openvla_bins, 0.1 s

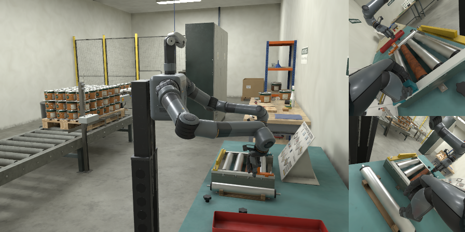R 380 273 1389, 1 99 17, -3 -17 99, 32, tips 17 23 123, 26 72 125, 6 71 125, -13 40 67. L 536 203 1823, 2 98 19, 30 -19 94, 12, tips 16 -34 122, 25 -62 124, 6 -63 124, -13 -40 65. Base. Camera 666, -1 -98 -19

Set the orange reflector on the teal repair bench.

136 121 143 129 141 131 86 128 128 128 128 128 128 128 128 128 128 128 128 128 128 128 128 128 128 0 128 128 128 128 128 128 128 128 128 128 128 127 128 128 128
